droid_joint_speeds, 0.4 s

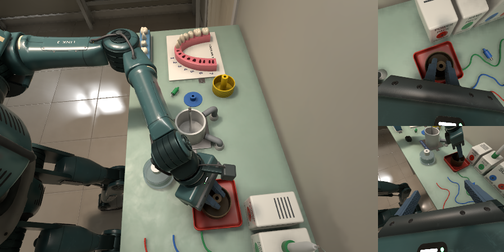R joints -11 43 42 144 -83 90 -39, 315 -258 162, 49 63 -60, 87 -41 28, 110. L joints 86 6 -90 79 -116 66 45, 556 -101 70, 44 -28 -85, -55 -83 -1, 20. Torso joints 363. Base. Camera 490 -208 609, 3 51 -86, 100 -9 -2

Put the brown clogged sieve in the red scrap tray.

[0.00, 0.00, 0.00, 0.00, 0.00, 0.00, 0.00, 0.00, 0.00, 0.01, 0.00, 0.01, -0.01, -0.01, 0.01, 0.69, 0.000, 0.000, 0.000, 0.000]
